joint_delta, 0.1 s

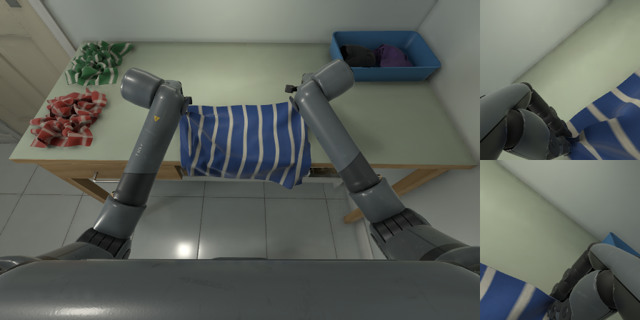R joints 19 22 -22 101 4 -76 38, 630 -203 854, 8 -1 -100, 99 -13 8, 0, tips 16 35 123, 23 46 123, 6 47 124, -13 48 121. L joints 13 13 -15 108 2 -78 23, 597 192 853, 6 0 -100, -100 0 -6, 0, tips 16 -40 124, 24 -53 126, 6 -54 125, -13 -48 121. Torso joints 632. Base. Head 0 60. Camera 116 0 1369, 50 0 -87, 0 -100 0

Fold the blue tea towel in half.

R500500500499500501500500t504527489i499486493m500492496r500500500 L500500500499499501500500t505468485i499520491m500510494r500499500 B500500500
